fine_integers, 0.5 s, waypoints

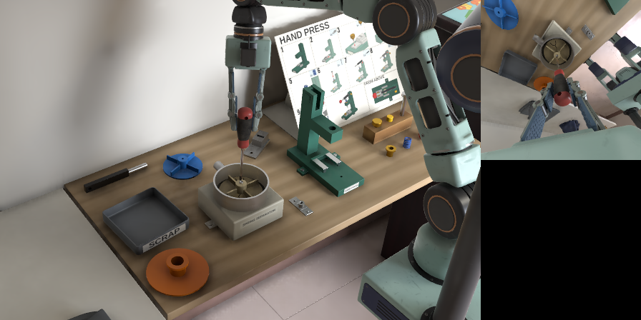R 511 138 1051, -28 23 -93, -60 -80 -2, 32. Base. Camera -466 935 1949, 61 -49 -63, -61 -79 3
51105,13807,105064,-28086,9371,5269,3204,0,0,0

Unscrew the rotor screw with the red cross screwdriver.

50680,13801,105220,-18316,21560,3203,109,-5,-18,-4
